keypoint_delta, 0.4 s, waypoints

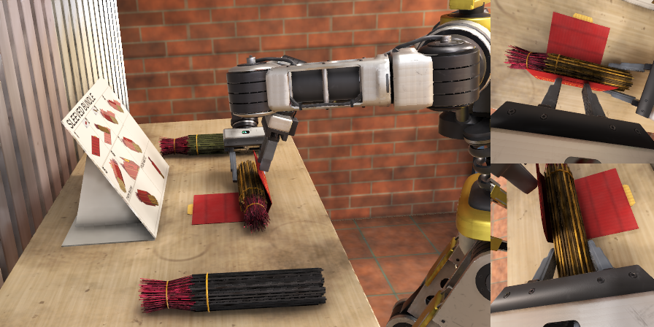R -15 513 1290, 4 78 -63, -100 0 -6, 57. L 22 439 1187, -31 95 -2, -6 0 100, 40. Base. Camera 544, -2 35 94, 100 5 0

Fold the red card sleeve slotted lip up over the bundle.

R500505499474501500529501503 L444506497529506502529507502 B500500500
